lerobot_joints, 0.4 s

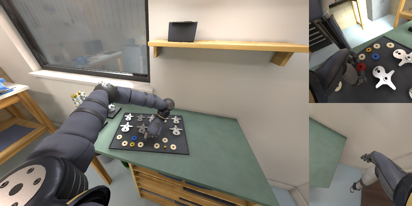R joints -13 121 20 110 99 -52 36, 515 -360 278, 0 0 -100, 100 0 0, 96, tips 15 -12 123, 21 106 124, 4 106 125, -13 107 122, -28 104 102. L joints 92 37 -113 87 -66 105 64, 434 275 38, -5 37 -93, 99 16 1, 15, tips 18 -25 107, 18 -67 108, 6 -44 64, -10 -42 57, -22 -41 52. Torso joints 649. Base. Head 30 36. Camera 126 44 556, 69 41 -59, 51 -86 0
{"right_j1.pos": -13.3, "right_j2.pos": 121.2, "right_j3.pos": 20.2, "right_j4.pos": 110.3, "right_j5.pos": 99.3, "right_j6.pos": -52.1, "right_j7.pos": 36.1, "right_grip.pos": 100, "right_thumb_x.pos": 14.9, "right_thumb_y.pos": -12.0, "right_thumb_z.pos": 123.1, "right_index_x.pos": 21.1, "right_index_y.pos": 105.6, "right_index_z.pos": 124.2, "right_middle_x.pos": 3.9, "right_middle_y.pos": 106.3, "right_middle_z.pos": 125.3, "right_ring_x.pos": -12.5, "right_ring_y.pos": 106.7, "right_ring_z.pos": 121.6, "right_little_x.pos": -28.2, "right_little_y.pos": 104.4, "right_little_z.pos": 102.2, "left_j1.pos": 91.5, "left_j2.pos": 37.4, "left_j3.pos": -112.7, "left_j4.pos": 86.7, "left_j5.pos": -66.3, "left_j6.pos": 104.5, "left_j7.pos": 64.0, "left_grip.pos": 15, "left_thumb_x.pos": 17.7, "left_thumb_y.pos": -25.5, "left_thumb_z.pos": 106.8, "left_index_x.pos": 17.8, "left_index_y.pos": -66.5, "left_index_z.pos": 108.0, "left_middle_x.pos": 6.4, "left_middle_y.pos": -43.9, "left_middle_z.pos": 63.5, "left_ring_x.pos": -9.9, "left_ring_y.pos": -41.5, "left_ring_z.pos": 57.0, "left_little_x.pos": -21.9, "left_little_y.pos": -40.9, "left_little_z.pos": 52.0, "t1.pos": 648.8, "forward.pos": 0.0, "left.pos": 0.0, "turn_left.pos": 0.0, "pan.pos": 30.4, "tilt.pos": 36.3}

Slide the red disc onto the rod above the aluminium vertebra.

{"right_j1.pos": -13.3, "right_j2.pos": 121.3, "right_j3.pos": 20.2, "right_j4.pos": 110.3, "right_j5.pos": 99.3, "right_j6.pos": -52.1, "right_j7.pos": 36.1, "right_grip.pos": 100, "right_thumb_x.pos": 14.9, "right_thumb_y.pos": -12.0, "right_thumb_z.pos": 123.1, "right_index_x.pos": 21.1, "right_index_y.pos": 105.6, "right_index_z.pos": 124.2, "right_middle_x.pos": 3.9, "right_middle_y.pos": 106.3, "right_middle_z.pos": 125.3, "right_ring_x.pos": -12.6, "right_ring_y.pos": 106.7, "right_ring_z.pos": 121.6, "right_little_x.pos": -28.2, "right_little_y.pos": 104.3, "right_little_z.pos": 102.2, "left_j1.pos": 98.7, "left_j2.pos": 47.7, "left_j3.pos": -114.9, "left_j4.pos": 97.5, "left_j5.pos": -86.1, "left_j6.pos": 104.6, "left_j7.pos": 40.7, "left_grip.pos": 0, "left_thumb_x.pos": 17.5, "left_thumb_y.pos": -32.4, "left_thumb_z.pos": 104.5, "left_index_x.pos": 19.3, "left_index_y.pos": -57.8, "left_index_z.pos": 104.4, "left_middle_x.pos": 6.4, "left_middle_y.pos": -44.9, "left_middle_z.pos": 62.5, "left_ring_x.pos": -9.9, "left_ring_y.pos": -42.5, "left_ring_z.pos": 56.0, "left_little_x.pos": -21.5, "left_little_y.pos": -41.1, "left_little_z.pos": 51.7, "t1.pos": 648.9, "forward.pos": 0.0, "left.pos": 0.0, "turn_left.pos": 0.0, "pan.pos": 30.3, "tilt.pos": 36.3}
